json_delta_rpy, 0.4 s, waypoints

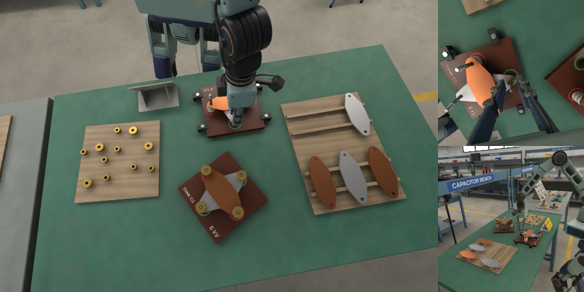R 408 306 74, 0 0 -100, 95 33 0, 27. Base. Camera 687 334 602, -31 -10 -94, -22 97 -3

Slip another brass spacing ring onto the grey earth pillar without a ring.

{"arm": {"position": {"x": 18.8, "y": -24.7, "z": 62.5}, "rotation": {"roll": 0.1, "pitch": -0.1, "yaw": -0.5}, "grip": 0.22}}
